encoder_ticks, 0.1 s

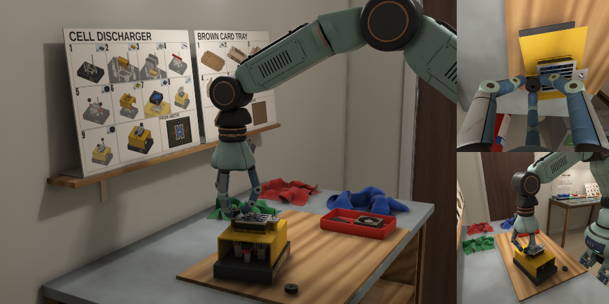R joints -5 37 73 -1 62 -150, 580 53 139, -1 0 -100, -91 41 1, 28, tips 0 -22 146, 19 11 146, -19 11 146. Torso joints 262. Base. Camera -24 1043 495, 52 -83 -20, -85 -53 -1
1991,2466,2884,2041,2753,338,28,0,-22,146,19,11,146,-19,11,146,262,0,0,2048

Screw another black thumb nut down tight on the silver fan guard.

1991,2465,2886,2042,2749,208,21,0,-18,146,16,9,146,-15,9,146,262,0,0,2048
